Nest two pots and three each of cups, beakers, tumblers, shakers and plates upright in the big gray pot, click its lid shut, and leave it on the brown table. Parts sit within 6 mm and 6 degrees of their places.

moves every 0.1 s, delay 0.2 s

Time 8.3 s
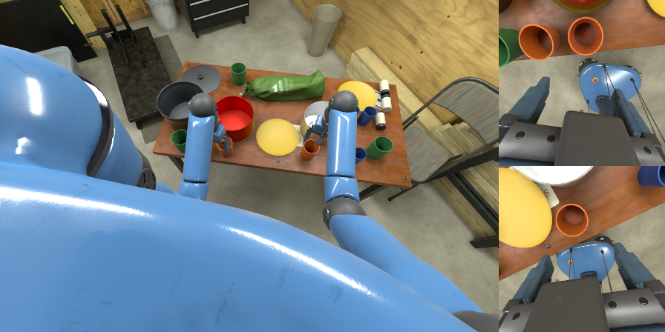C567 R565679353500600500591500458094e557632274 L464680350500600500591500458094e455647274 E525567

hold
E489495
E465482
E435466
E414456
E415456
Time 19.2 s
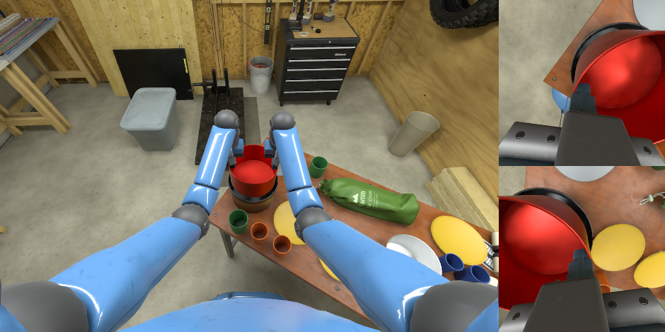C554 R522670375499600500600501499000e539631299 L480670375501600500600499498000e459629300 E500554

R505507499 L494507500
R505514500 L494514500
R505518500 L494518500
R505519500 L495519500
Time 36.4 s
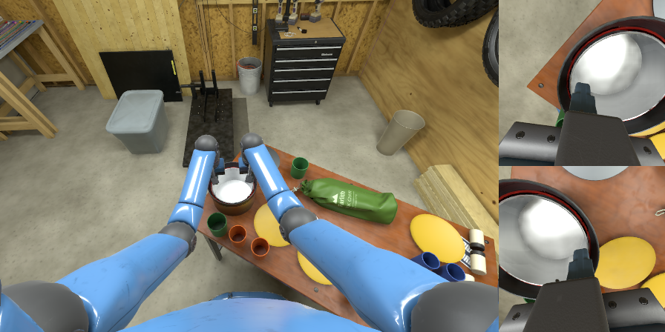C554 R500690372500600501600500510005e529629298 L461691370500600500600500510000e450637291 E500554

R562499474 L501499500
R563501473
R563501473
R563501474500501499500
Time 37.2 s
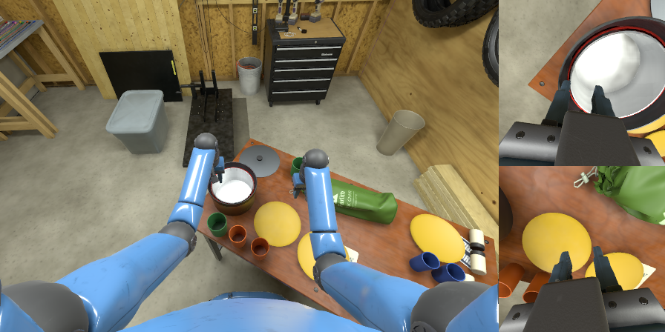C554 R555688350499600501600501508035e553646271 L461690370500600500600500510035e450637291 E500554

R563502474499501499500
R563502474
R564502474
R564501473
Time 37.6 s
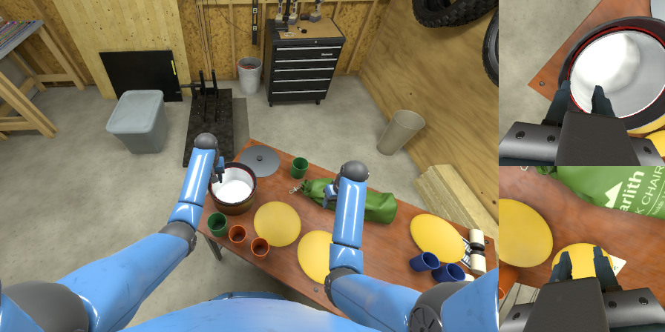C554 R583689339499600500600501507035e558648265 L461690370500600500600500510035e450637291 E500554

R564501473
R564502474
R564502474500501499500
R562501474
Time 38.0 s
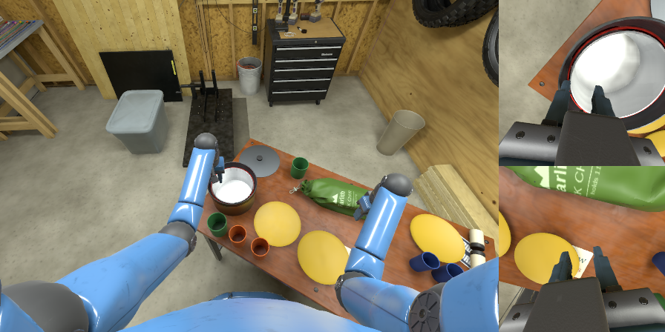C554 R610689328499600500600501507035e566647264 L461690370500600500600500510035e450637291 E500554

R557501476
R549501480
R535501485
R522500491
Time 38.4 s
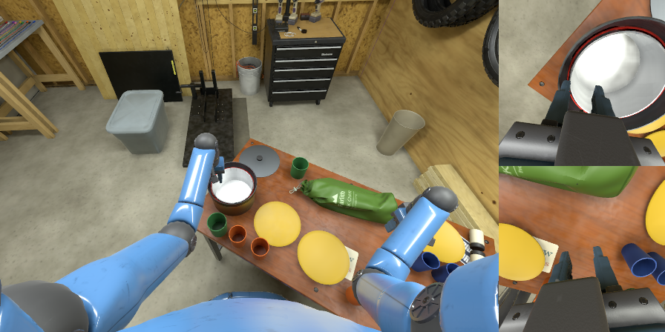C554 R634690318499600501600501507035e576645265 L460690370500600500600500510035e450637291 E500554

R510500496
hold
hold
hold
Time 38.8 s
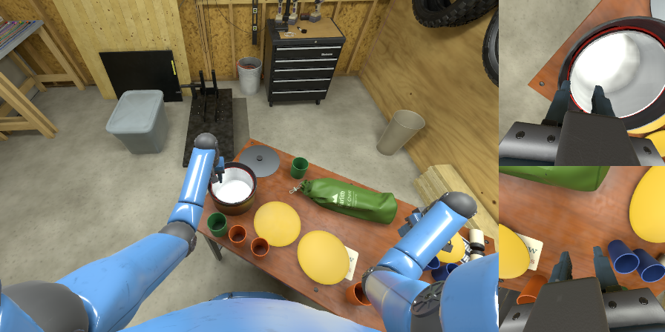C554 R640690316500600500600500507035e579644266 L460690370500600500600500510035e450637291 E500554

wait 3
R500500499
hold
R500500500
hold
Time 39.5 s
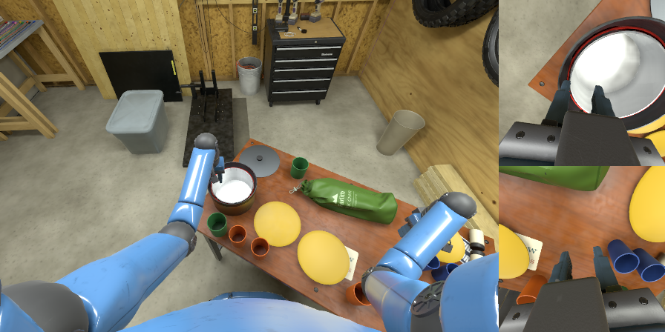C554 R640690315500600500600500507035e579644266 L461690370500600500600500510035e450637291 E500554

hold
B499498496
B494496483
B487493466
B482491452
B478488442
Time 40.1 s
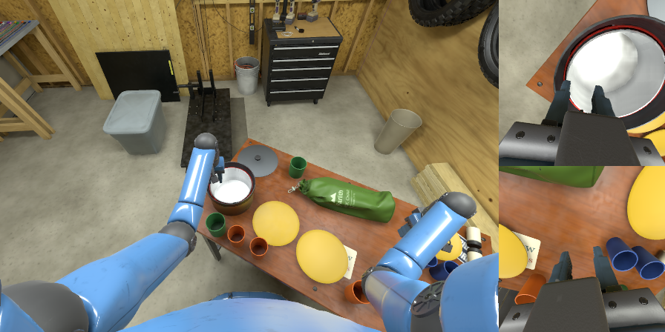C554 R641690315500600500600500507035e580644265 L461690370501600500600499510035e451637290 E500554

B476487436
B476488437
B479490444
L497501501500500500500 B484492455
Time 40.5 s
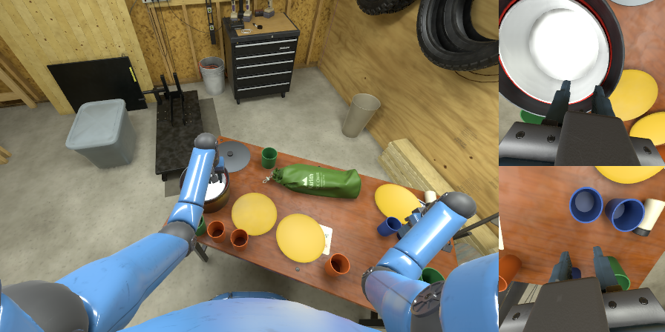C554 R640690315500600500600500507035e578644266 L460690370500600500600500510035e450637291 E500554

B490495470
R498499502 B496498487
hold
hold
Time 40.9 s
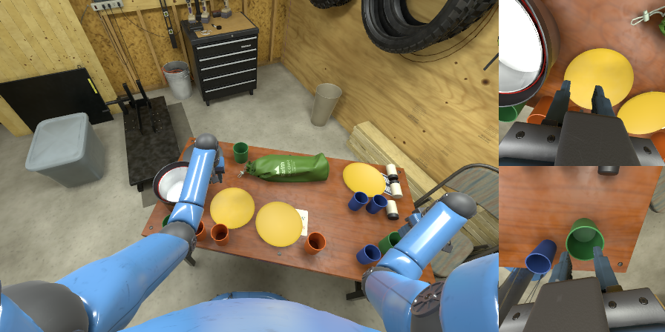C554 R640690316500600501600500507035e578644267 L460689371500600500600500510035e449637292 E500554

R500506500
R501513498
R502523496500501500500
R501531496
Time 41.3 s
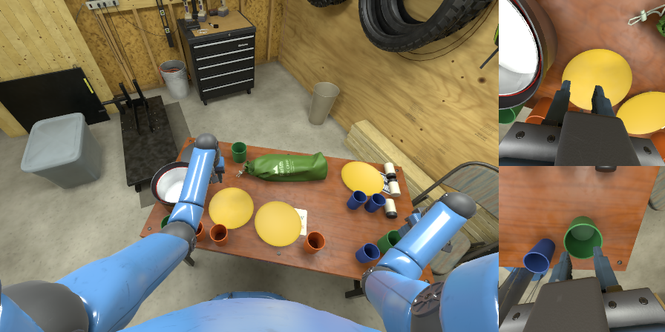C554 R641691315500600500600500507035e579644265 L461690370500600500600500510035e451637290 E500554

R500530498
R500525500
R500519501
R499514500500500500516
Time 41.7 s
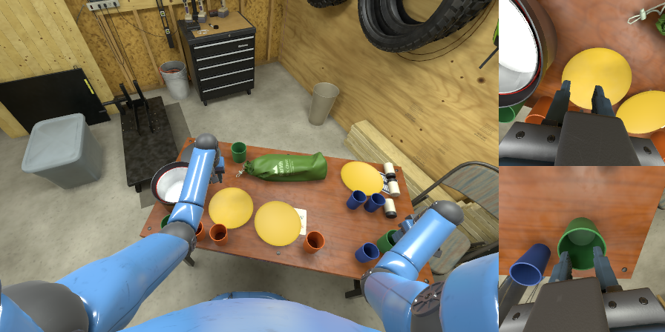C554 R641703315500600500600500506035e578644265 L460690370500600500600500510035e450637291 E500554

R500508500
R500504499
hold
hold
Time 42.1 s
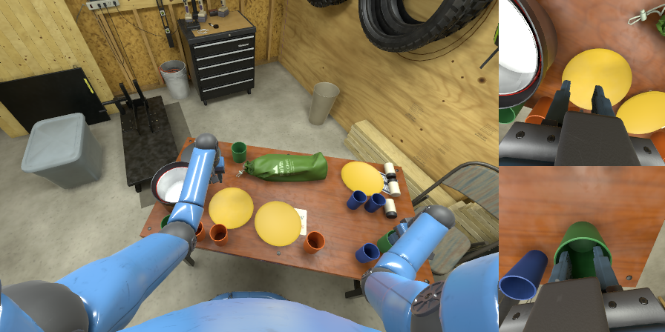C554 R641710314500600500600500506042e579644265 L461690370500600500600500510035e450637291 E500554

hold
hold
R500500500
hold
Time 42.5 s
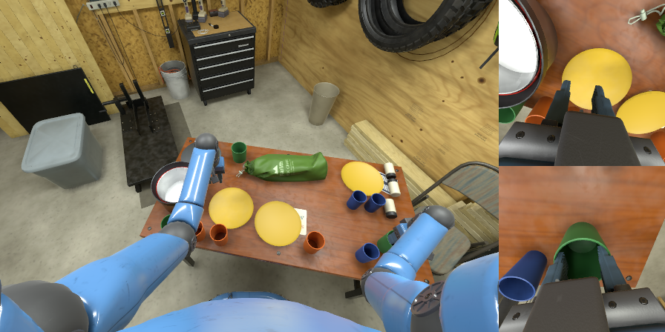C554 R641710314500600500600500506048e578644265 L461690370500600500600500510035e450637291 E500554

hold
hold
hold
R499500499
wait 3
R500493499 L500500494
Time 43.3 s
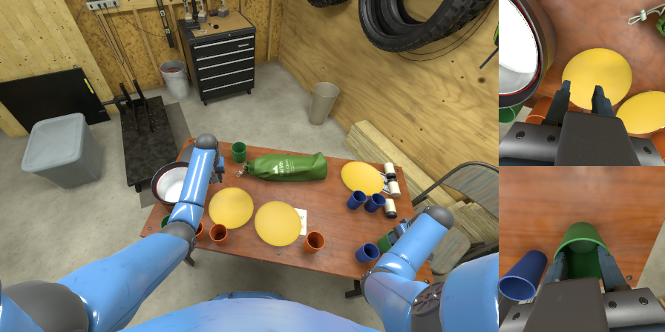C554 R641710314500600500600500506048e578644265 L461690370500600500600500510035e450637291 E500554

R500484500 L500500487500501500500
R499468501 L500500475500503500500
R495455501500501500500 L500500463500504500500
R481450504500503500500 L500500452500505500500
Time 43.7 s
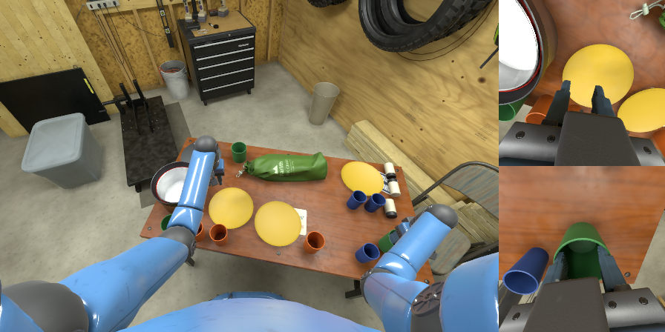C554 R640703314500600500600500506048e577644264 L460690364500600500600500507035e450640285 E500554

R466452509501504500500 L501500444500506500500
R451463514503505499500 L500501441500506500500
R442475517504507498500 L500501442499506500500
R437485518504508499500 L500501450499505500500
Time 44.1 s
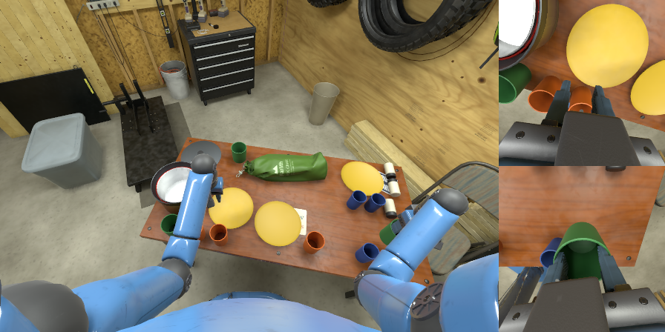C554 R630684317501600501600499501048e574645264 L461690345500600501600500500035e448646270 E500554

R435491519505507500500 L500501459499504500500
R434494520505507501500 L501501471499503500500
R434494520504508502500 L501500483
R434495519503508503500 L500500493
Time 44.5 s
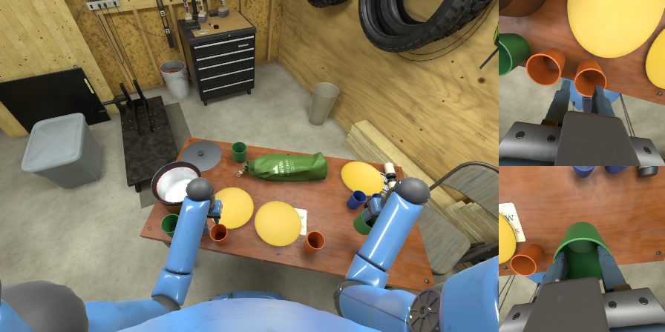C554 R603678325504600508599497490048e562649259 L462690324500600500600500493035e445650250 E500554

R434495519503507503500
R433494519503507504500 L500500500500501500500
R433494519503508504500
R433494519502508504500
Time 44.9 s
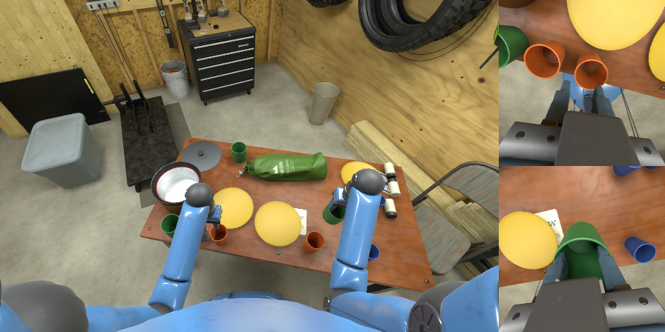C554 R574676333502599512598501479048e555650255 L462690321500600500600500492035e444650246 E500554

R433494519501507505500
R433494519500507505500
R433494518500508504500
R433494518499508504500
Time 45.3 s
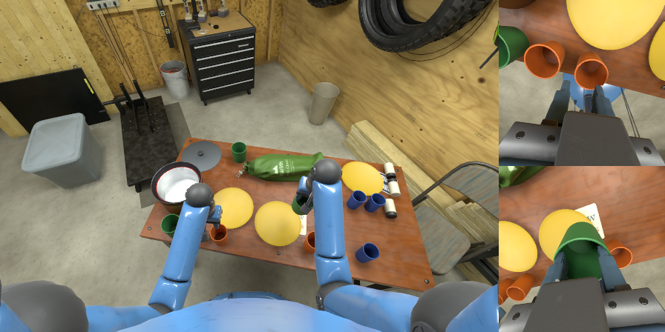C554 R545673341498599514594507468048e551649259 L462690321500600500600500492035e444650246 E500554

R434495518498507503500
R439496516497506502500
R448497513496506501500
R463500510496505500500
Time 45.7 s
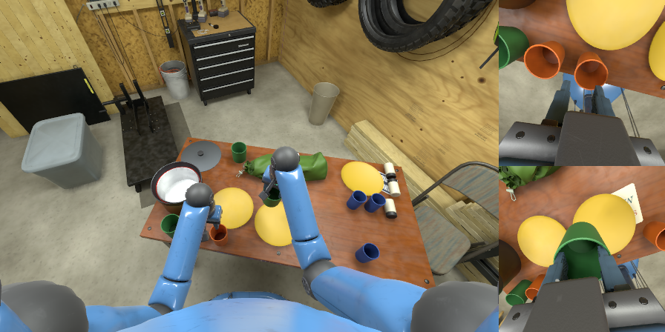C554 R513671349496599511589509456048e541645274 L462690321500600500600500492035e444650245 E500554

R477502506497503500500
R489502502
hold
hold
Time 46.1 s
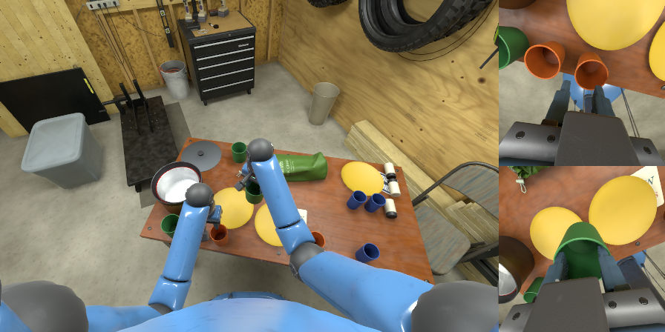C554 R502671352497600507587506451048e536642279 L462690321500600500600500492035e445650245 E500554

R500499500
hold
hold
L499500500
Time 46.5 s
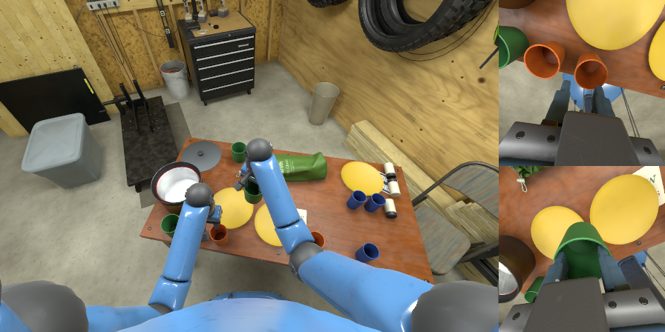C554 R502671352497600507587506451048e535642280 L462690321500600500600500492035e444650246 E500554

R500499501 L499501499
L500501499
hold
hold
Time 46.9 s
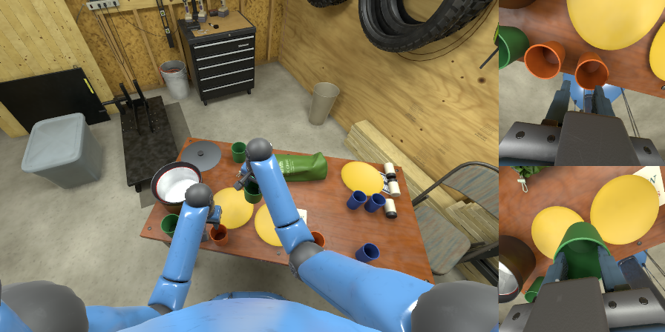C554 R502671352497600507587506451048e535641280 L461690321500600500600500492035e444650245 E500554

hold
B503500507
B509500520
B516501535
B523501548
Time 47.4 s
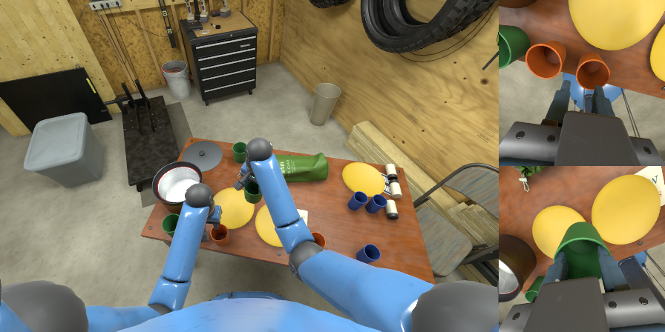C554 R501671353497600507587507451048e535641281 L461690322500600501600500492035e444651246 E500554

B528502558
B531502565
B533503570
B533503572
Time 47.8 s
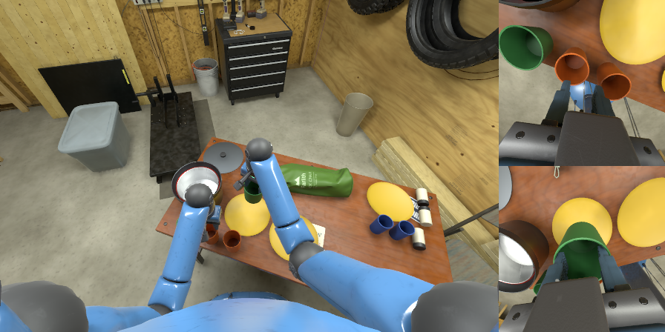C554 R501671352497600507587507451048e536641277 L461690321500600500600500492035e445650245 E500554

B532503570
B530502565
B527502557
B521501546
